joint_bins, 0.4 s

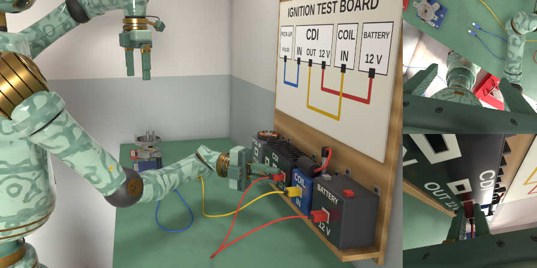R joints 41 3 -24 62 -43 -101 28, 629 -348 935, 43 -90 0, 1 0 100, 15. L joints 132 12 -96 92 -92 110 -137, 413 -2 1176, 0 0 -100, 0 -100 0, 110. Torso joints 317. Base. Camera 16 -1015 1291, 49 83 -26, 86 -51 -1

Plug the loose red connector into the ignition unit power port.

128 128 128 128 129 129 127 65 128 128 128 127 128 128 128 255 128 128 128 128
